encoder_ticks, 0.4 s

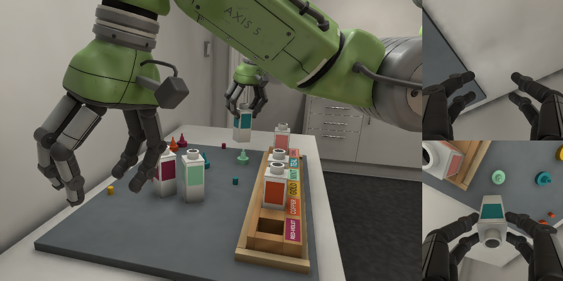R joints 0 -10 67 67 106 152 77, 526 -236 160, 15 -15 -98, 82 57 4, 37, tips 18 -27 146, 18 26 146, -18 26 146, -18 -27 146. L joints 20 12 62 49 127 139 -10, 597 383 208, 23 9 -97, 42 89 18, 55, tips 18 36 147, 18 -36 147, -18 -36 147, -18 35 147. Torso joints 749. Base. Camera 403 652 355, 23 -92 -31, -97 -25 2
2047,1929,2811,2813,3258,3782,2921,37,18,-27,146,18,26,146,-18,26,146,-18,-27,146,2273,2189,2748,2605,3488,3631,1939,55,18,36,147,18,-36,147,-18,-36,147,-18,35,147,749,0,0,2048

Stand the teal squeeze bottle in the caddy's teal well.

1959,1645,2916,3074,3379,3756,2662,23,18,-18,144,18,14,142,-18,14,142,-18,-13,142,2273,2190,2747,2604,3489,3630,1940,56,18,35,147,18,-36,147,-18,-36,147,-18,36,147,748,0,0,2048
